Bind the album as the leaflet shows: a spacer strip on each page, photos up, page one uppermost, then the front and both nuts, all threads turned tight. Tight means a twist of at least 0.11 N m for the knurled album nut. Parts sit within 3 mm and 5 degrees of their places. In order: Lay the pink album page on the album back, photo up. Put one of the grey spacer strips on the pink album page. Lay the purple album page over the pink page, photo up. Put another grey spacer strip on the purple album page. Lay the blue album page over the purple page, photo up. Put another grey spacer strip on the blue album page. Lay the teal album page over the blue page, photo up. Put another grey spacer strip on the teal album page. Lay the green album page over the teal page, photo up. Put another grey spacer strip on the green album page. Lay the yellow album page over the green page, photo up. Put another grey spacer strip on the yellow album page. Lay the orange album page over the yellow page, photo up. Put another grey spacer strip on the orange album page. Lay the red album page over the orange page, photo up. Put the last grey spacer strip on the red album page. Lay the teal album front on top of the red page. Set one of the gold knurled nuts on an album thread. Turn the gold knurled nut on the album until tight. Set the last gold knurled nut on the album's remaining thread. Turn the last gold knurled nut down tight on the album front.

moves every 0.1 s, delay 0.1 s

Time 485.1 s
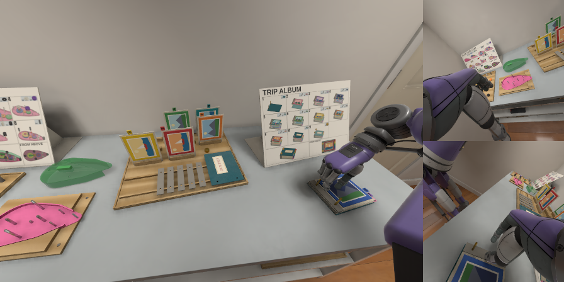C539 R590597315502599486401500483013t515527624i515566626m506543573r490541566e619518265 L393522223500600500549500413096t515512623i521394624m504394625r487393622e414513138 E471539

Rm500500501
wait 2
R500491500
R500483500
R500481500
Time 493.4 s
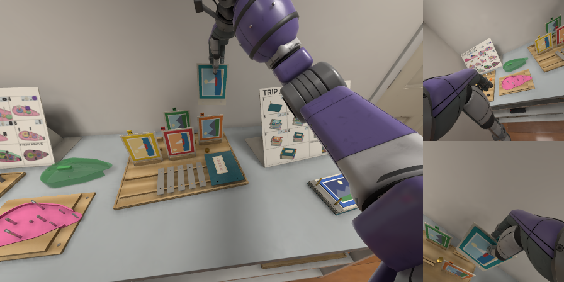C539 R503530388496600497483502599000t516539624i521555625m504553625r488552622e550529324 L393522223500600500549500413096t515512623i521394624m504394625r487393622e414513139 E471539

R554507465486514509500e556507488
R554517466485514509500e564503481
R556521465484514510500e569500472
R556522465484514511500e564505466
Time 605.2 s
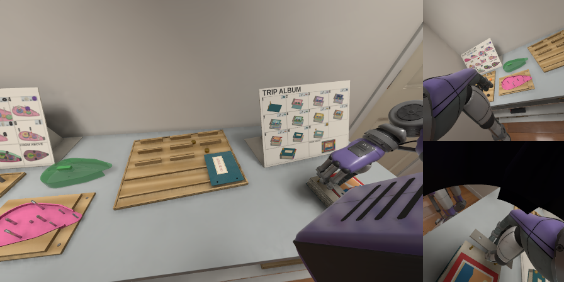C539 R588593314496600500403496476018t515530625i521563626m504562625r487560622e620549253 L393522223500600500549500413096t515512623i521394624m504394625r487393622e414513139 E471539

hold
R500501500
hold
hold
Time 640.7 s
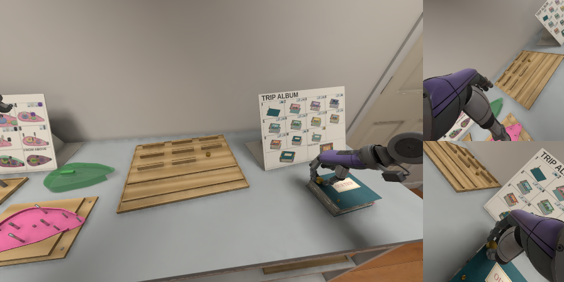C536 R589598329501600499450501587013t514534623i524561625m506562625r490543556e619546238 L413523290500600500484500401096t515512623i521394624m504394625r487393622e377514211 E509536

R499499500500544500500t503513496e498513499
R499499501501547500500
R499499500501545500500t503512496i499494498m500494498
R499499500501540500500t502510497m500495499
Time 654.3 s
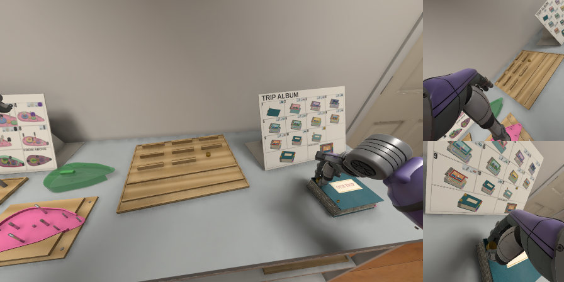C537 R589598329500600500550499587014t515532624i524561625m506562625r490543555e613561241 L413523290500600500484500401096t515512623i521394624m504394625r487393622e377514211 E509536

R500500499499472499500t500498500i500502500m500502500
R500500499500460500500t500498500i500502500m500502500
R500500499500452500500t500498500i500503500m500503500
R501500500500449500500e507486493
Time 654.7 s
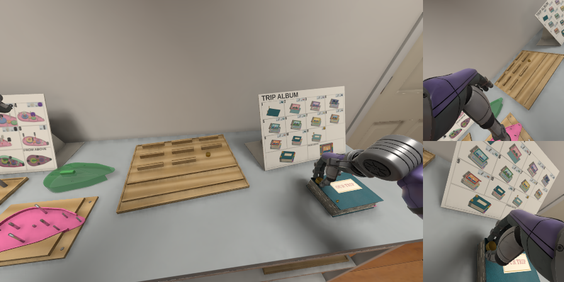C536 R589598329501600500517500598020t514530624i524564625m506565625r490543555e616558237 L413523290500600500484500401096t515512623i521394624m504394625r487393622e377514211 E509536

R502500501500451501500i500501500
R502500501500452501500t500499500r500499503
R500500501500449501500r500498506
R500500501499447500500t501499500i500501500r500497507
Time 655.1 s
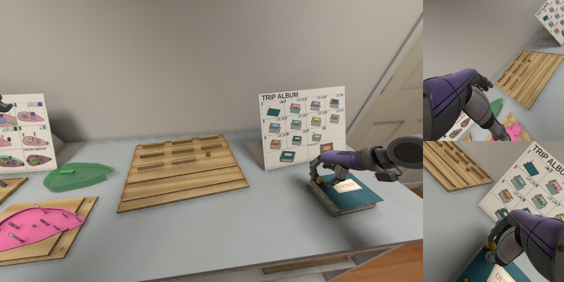C536 R589598329501600500446501584023t514528624i524566625m506567625r490542556e617555238 L413523290500600500484500401096t515512623i521394624m504394625r487393622e377514211 E509536

R500500501500446500500r500499506
R499500500500447500500t501504500i500497500m500495500r500500505
R499500500499455500500t500504500
R499500500499466499500t500504500i500496500m500495500
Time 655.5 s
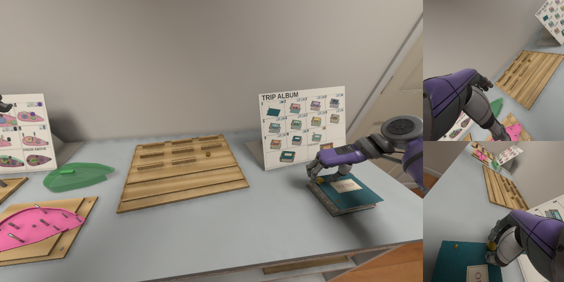C537 R589598329500600501402500521023t515528624i524566625m506566625r490540564e608556255 L413523290500600500484500401096t515512623i521394624m504394625r487393622e377514211 E509536

R500500500499482499500i499500500m500499499
R500500500499501499500t501515495i499495498m500494497r500500498
R500500499499520499500t502525490i498490496m499489494r500500497e515503480
R500500499500535499500t502525490i498489496m499488495
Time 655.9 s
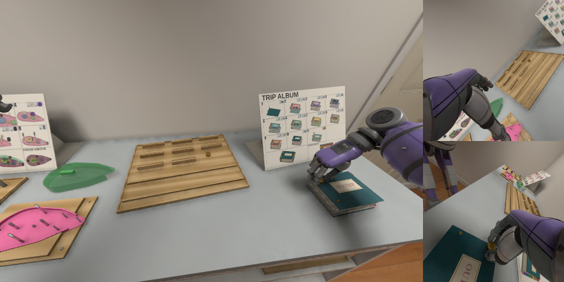C537 R589598329500600500400500493016t515531624i523563625m506562625r490540565e602554263 L413523290500600500484500401096t515512623i521394624m504394625r487393622e377514211 E509536

R501500499500546499500t503523491i498488496m499487494r500500497
R501499499500552500500t503523491r500500497
R500499499501553501500m500488495
R500499499501554500500t503521492i499489497m500489496r500500497
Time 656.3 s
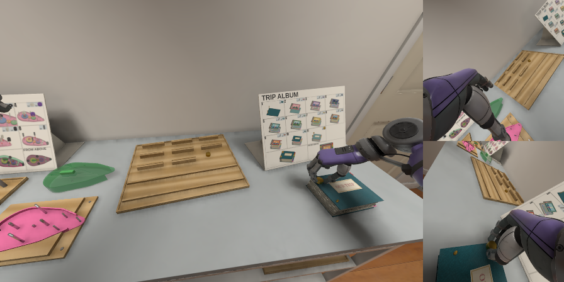C536 R589598329502600499415502553013t515534623i523562624m506561624r490541561e612557247 L413523290500600500484500401096t515512623i521394624m504394625r487393622e377514211 E509536

R499499499501551500500t503520493i499490497m500490496
R498499499502549500500t503519493r500501497e503505485
R499500500502550500500t503517494i498492497m500491496e496515495
R499500500501551500500t503515495i498493498m500492497r500501498
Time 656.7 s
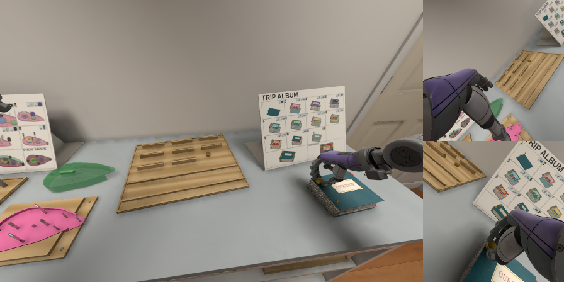C536 R589598329501600499475501597013t515533624i524562625m506561625r490541558e617556235 L413523290500600500484500401096t515512623i521394624m504394625r487393622e377514211 E509536

R500499501501548500500t503514496r500501499
R500499501501543500500t502512496i499494498m500494497
R500499501501526500500t501505498i500497499m500497499
R500499500500509499500t499500500i500501500m500501500r500499501
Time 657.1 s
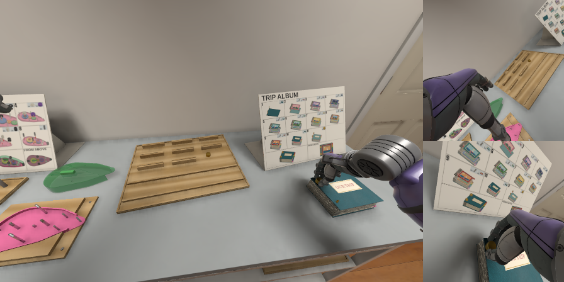C537 R589598329500600500543500590014t515533624i524562625m507561625r490542556e613563240 L413523290500600500484500401096t515512623i521394624m504394625r487393622e377514211 E509536

R500499500500489499500t500499500m500501500
R500500500500472499500t500499500i500502500m500502500
R500500500499459500500t500499500i500502500m500502500
R500500500499452500500t500499500i500502500m500503500
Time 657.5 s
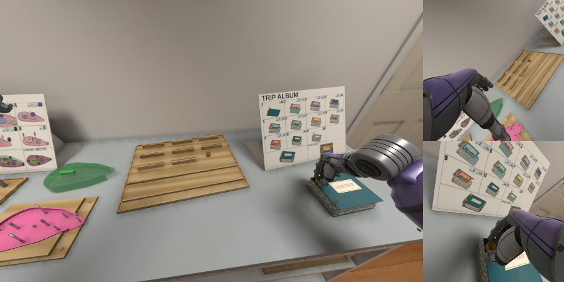C537 R589598329501600500532500595018t515530624i524564625m507563625r490541557e614562238 L413523290500600500484500401096t515512623i521394624m504394625r487393622e377514211 E509536

R501500500500450501500e508485493
R501500500500451501500i500499500
R502499501500452501500t500498500i500499500m500501500r500499504
R501499501500450501500i500500501r500499505
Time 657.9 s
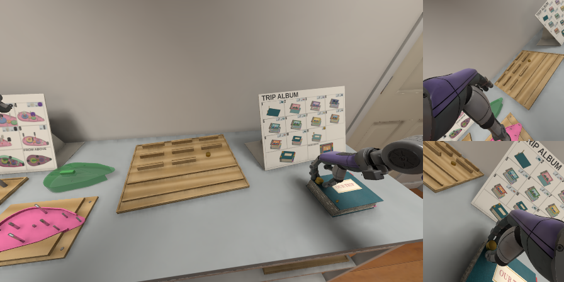C536 R589598329502600499462501592021t515530624i524566625m507566625r490541557e617557236 L413523290500600500484500401096t515512623i521394624m504394625r487393622e377514211 E509536

R500500501500447501500t500498500i500501500r500500505
R500500501500445500500
R500500501500447500500t500504500i500495500m500496500r500500504
R499500501500455500500i500496500m500495500
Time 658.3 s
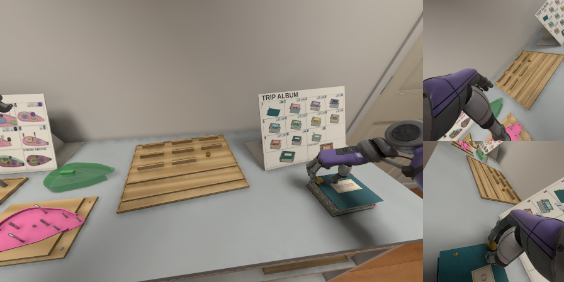C536 R589598329501600500408500539024t515527624i524566625m507566625r490541563e610558251 L413523290500600500484500401096t515512623i521394624m504394625r487393622e377514211 E509536

R499500500500465499500i500496500
R500500499499482499500m500499499
Rt501513496i499493498m499495497r500500498
Rt502523492i498489496m499491496r500500497
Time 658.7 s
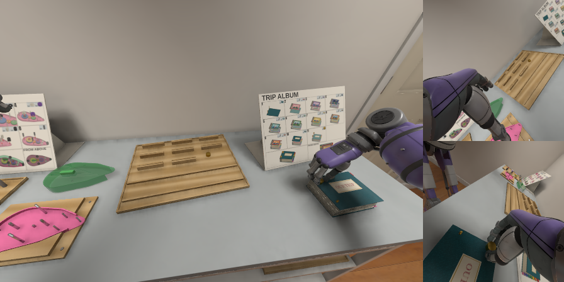C537 R589598329499600501401499489017t515530624i524562626m507562625r490540566e601555264 L413523290500600500484500401096t515512623i521394624m504394625r487393622e377514211 E509536

Rt502523491i498489496m499490496
R500499500500506499500i498489496m500489496r500500497
R500499500500521499500t502521492r500500497e516504479
R501500500500536500500t502519493m500490496
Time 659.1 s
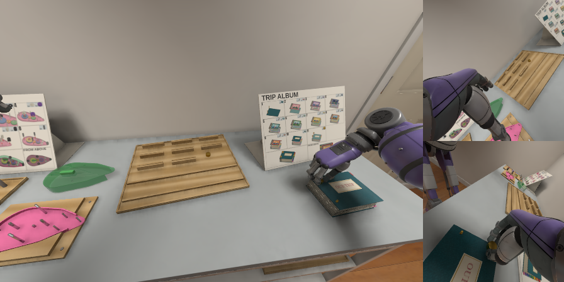C537 R589598329500600500400500492013t515533623i524561625m506562625r490540563e601555264 L413523290500600500484500401096t515512623i521394624m504394625r487393622e377514211 E509536

R501500499501547500500t502518494i498491497r500500497
R501499499501552500500t502516495m499491497
R501499499501553500500t502515495i499492498m500492497r500501497
R500499499501553500500t502514496i499493498
